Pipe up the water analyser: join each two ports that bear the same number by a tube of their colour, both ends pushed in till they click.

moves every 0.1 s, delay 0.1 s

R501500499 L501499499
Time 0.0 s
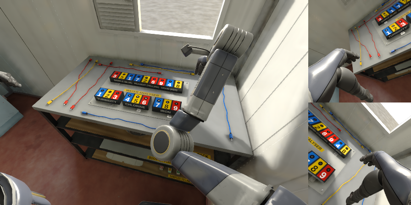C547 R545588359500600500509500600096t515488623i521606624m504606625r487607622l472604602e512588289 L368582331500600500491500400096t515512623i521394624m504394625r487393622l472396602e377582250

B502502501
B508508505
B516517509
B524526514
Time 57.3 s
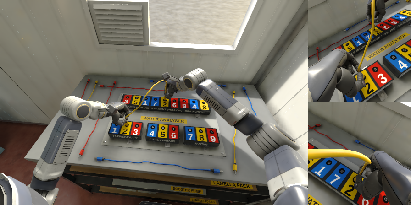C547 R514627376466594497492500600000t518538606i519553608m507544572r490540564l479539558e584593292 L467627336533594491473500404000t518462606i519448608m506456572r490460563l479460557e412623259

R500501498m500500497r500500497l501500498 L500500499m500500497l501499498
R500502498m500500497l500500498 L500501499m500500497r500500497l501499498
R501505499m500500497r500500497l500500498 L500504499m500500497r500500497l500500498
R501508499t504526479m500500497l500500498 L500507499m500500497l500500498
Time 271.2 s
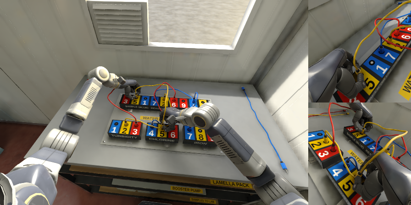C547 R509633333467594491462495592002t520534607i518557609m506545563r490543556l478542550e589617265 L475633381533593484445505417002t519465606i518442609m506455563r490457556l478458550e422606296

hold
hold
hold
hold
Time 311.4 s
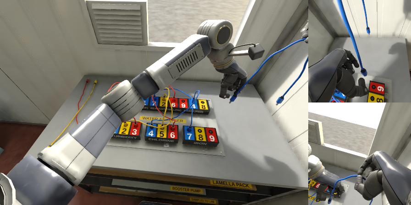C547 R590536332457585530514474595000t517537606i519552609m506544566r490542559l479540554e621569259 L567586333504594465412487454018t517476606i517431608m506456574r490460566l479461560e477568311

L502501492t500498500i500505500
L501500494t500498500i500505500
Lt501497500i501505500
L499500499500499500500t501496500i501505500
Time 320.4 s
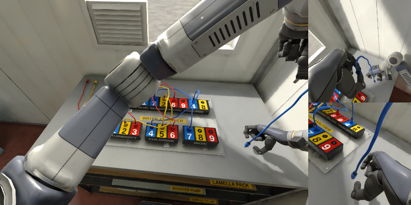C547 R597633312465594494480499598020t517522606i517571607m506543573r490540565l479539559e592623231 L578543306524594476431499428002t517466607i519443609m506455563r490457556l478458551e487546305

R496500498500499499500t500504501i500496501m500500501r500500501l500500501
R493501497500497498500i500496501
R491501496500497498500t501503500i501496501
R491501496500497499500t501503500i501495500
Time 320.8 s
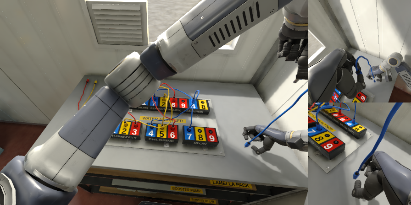C547 R595633311467594493478500597015t517525607i517566608m507543574r490540566l479539560e591623231 L578543306524594476431499428002t517466607i519443609m506455563r490457556l478458551e487546305

Rt501503500i501495500
R498499499t500503500i500495500
Rt500503500i500495500
Rt500503500i500495500
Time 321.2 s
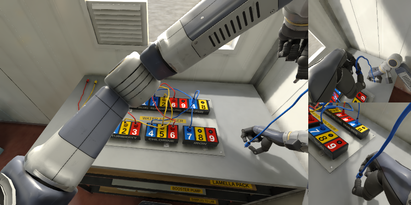C547 R594634311468594492476500597009t518529607i518561608m507543574r490540566l479539560e590624230 L578543306524594476431499428002t517466607i519443609m506455563r490457556l478458551e487546305

Rt500504500i501495500
Rt500504500i501495500
Rt501504497i501495497
Rt502514492i503486490m500500498r500500498l500500498
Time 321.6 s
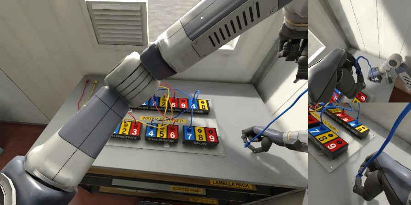C547 R594634311468594492476500597003t517532607i519557609m507543574r490540566l479539560e590624230 L578543306524594476431499428002t517466607i519443609m506455563r490457556l478458551e487546305

R498498499t503523485i505479483m500500497r500500497l501500497 L498500499
R495494500t503525483i506477481m500500497 L493501500500499499500
R491488502t503527482i506475480m500500497r500500497l501501497e507496502 L487503502500498499500
R484480504m500500497r500500497 L477507505500497500500
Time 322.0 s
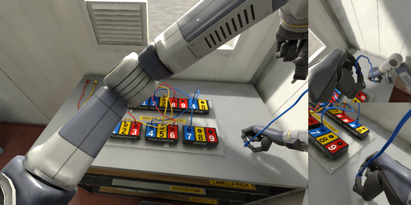C547 R593633311468594492476500597002t518533607i518556608m507543571r490540563l479539557e590624231 L577544306525594476431500427002t517466607i519443609m506455563r490457556l478458551e486546306

R478471505m500500497l500500498 L468510506500497500500e475513515
R473463506i506474479m500500497r500500497l500500498 L460513508500496500500e468516517
R469459508 L455515510500495500500e465519516
R467457508m500500497r500501497l500501498 L454516511500495500500e465522513
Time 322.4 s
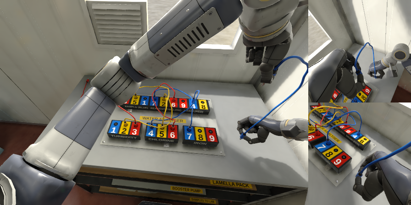C547 R584621313468594492476500597001t519534607i519557609m507543568r490540560l479540555e595620234 L564548309526594478435500424002t517466607i519443609m506455563r490457556l478458551e475552312

R467457508500500500500 L454516510500495500500e463522511
R468457508 L455516510500495500500e463521508
R468458509m500501498r499501499l500501498 L454515510500496500500e462520505
R466464512 L454516510500496500500
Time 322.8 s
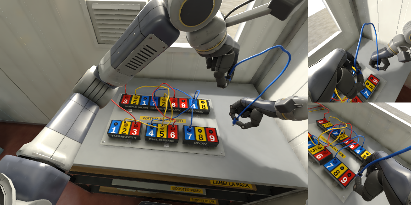C547 R569600318469595492476500597001t519534607i519557609m507543565r490541558l479541552e605611246 L542556315529594481443501418002t517466607i519443609m506455563r490457556l478458551e459561317

R464471516500499501500 L454515510501495500500e455518500
R462481521m500501499r500501499 L454516511500495500500e450513497
R460488526501498501500 L454516510500495500500e454516493
R458494530501498501500 L454516510500495500500e460521489
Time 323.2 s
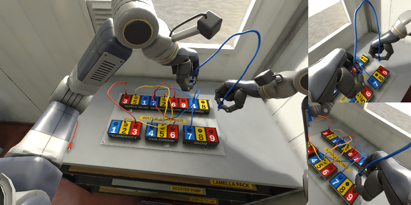C547 R553588326468594491474501597002t519534607i519557609m507545563r490542556l478542551e608599263 L523563320532593484449502414002t517466607i519443609m506455563r490457556l478458551e439569317

R458498532501498501500 L454516510500495500500
R458500532501498501500 L454516510500495500500e457519481
R458500532501498500500 L455515510500495500500e455514478
R458500533502498500500 L454515510500495500500e460517475
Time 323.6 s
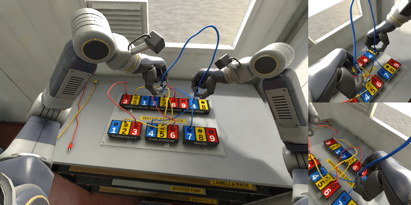C547 R535588340467594490471500596002t519534607i519557609m507545563r490542556l478542551e601594278 L503571325533593486456503410002t517466607i519443609m506455563r490457556l478458551e421579310

R459500533502498501500 L455516510500495500500e468523473
R459500533501498501500 L455516511500495500500e473524471
R459500533501498501500 L455516511500495500500
R459500533502498501500 L455516510501495500500
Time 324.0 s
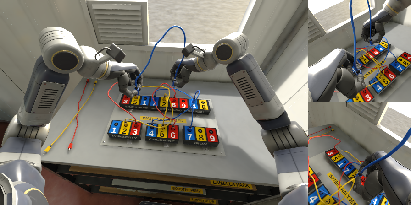C547 R516588355467594490467499594002t519534607i519557609m507545563r490542556l478542551e590588291 L483578330535593489463503407002t517466607i519443609m506455563r490457556l478458551e406588298

R460500533502498501500 L456516509501495500500
R460501533502498501500e466483520 L458516509500495500500
R461502532502498501500e465483517 L462518509500496500500
R466506528501498501500e466487513 L470522507500497501500
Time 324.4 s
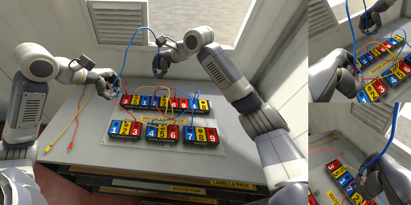C547 R498588370466594490464497593002t519534607i519557609m507545563r490542556l478542551e576580301 L464586335537593492470504405002t517466607i519443609m506455563r490457556l478458551e399599284

R473513523 L478527505500497501500
R483523516501499500500 L488532502
R491532509 L496535500e510524475
R498539504 L501537499e513524475
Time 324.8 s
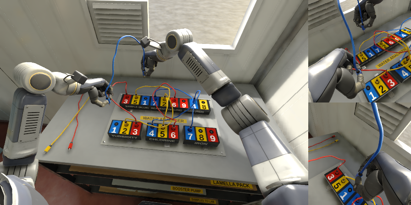C547 R487595379466593489461497592002t519534607i519557609m507545563r490542556l478542551e563577305 L455599337537593493473504404002t517466607i519443609m506455563r490457556l478458551e400608273

R501541501 L502538499t504476484
R502541499 L501536499
R502538499 L500533499
R502534499 L501529498
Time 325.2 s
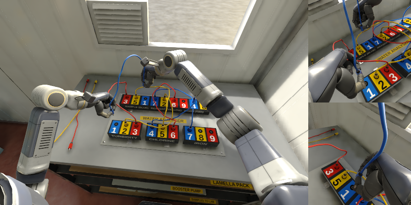C547 R486613380466593489461496592002t519534607i519557609m507545563r490542556l478542551e562586302 L455615337536593493473504404002t518466607i519443609m506455563r490457556l478458551e407619262

R501528498 L501524498t503473480i506527479
R501520498 L500517499
R501513499501500500500t503527480r500501499 L501511499
R500508499 L501506499
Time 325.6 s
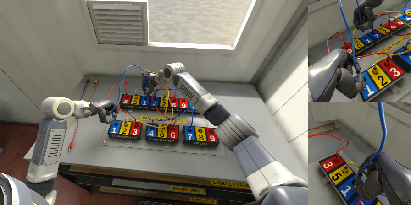C547 R486624380466593490461496592002t519534607i519557609m507545563r490542556l478542551e561592300 L455625337536593493473504404002t518466607i519443609m506455563r490457556l478458551e413625255

R500505499 L501504499
hold
hold
hold
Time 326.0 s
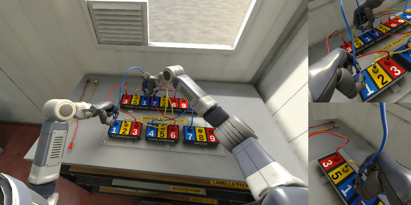C547 R486627380466594490461495592002t519534607i519557609m507545563r490543556l478542551e561594299 L455627337536593493473504404002t518466607i519443609m506455563r490457556l478458551e415626254

hold
R501499498
R502499498e503498501 L502499499
R502500498
L502499499
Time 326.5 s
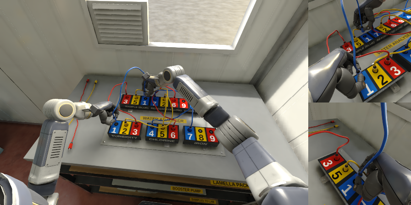C547 R486627380466594490461496592002t519534607i519557609m507545563r490543556l478542551e562593299 L455627337536593493473504404002t518466607i519443609m506455563r490457556l478458551e415626254

hold
hold
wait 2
R501500499 L500500499500500499500
R501501498t503528479i507472477 L500502499t504472479i507528477
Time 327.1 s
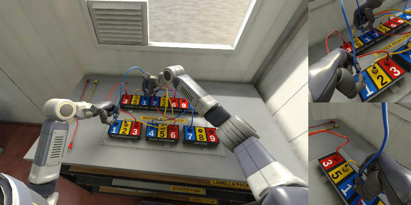C547 R486627380466594490461495592002t519534607i519557609m507545563r490543556l478542551e562593299 L456627337536593493473504404002t518466607i519443609m506455563r490457556l478458551e415626255

R501503498501500499500 L500504499501500499500
R502505498501500498500 L500505498
R502506498 L500506498
R501506498 L500506499
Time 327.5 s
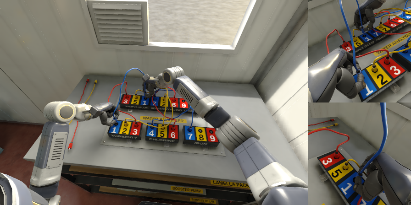C547 R487628379467594491461495592002t519534607i518557609m507545563r490543556l478542551e562594299 L455629337538592494473505404002t518466607i518443609m506455563r490457556l478458551e417627253

R501507499 L500507499
R501507499 L500507499
R501507499 L501506499
R501508498 L501507499
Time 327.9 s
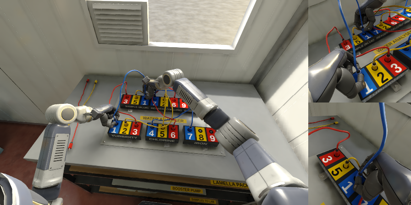C547 R487631380467594491461495592002t519534607i518557609m507545563r490543556l478542551e562595299 L455631337538592495474505404002t518465607i518442609m506455563r490457556l478458551e419628251

R501510498 L501507499
R501511498 L501505499
R501512498
L501504499
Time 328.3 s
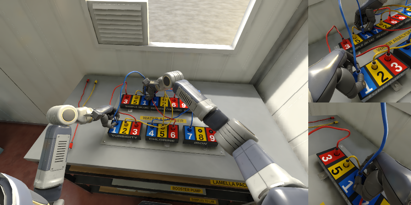C547 R487633380467594492461494592002t519534607i518557609m507545563r490543556l478542551e562596299 L455633338538593495474505404002t519465607i518442609m506455563r490457556l478458551e420629251

R501509498
hold
hold
hold
hold
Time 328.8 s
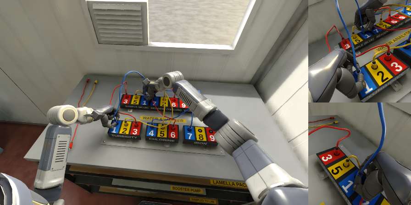C547 R487633380467594492461494592002t520534607i518557609m507545563r490543556l478542551e561596299 L455633338538593495474505404002t519465607i518442609m506455563r490457556l478458551e420629251

hold
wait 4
R501504499t502526483i506474480m500500501r500500501l500500501 L502499499t502475482i506526480m500500501l500500501
R501500499t500515492i503486490m500499505r500499504l500500503 L503497500t501485491i504515490m500501505r500501504l500500503
R501499499t498502498i500501497m500501507r500498508l501498507 Lt499499499i500499497m500501509r500503508l501502506
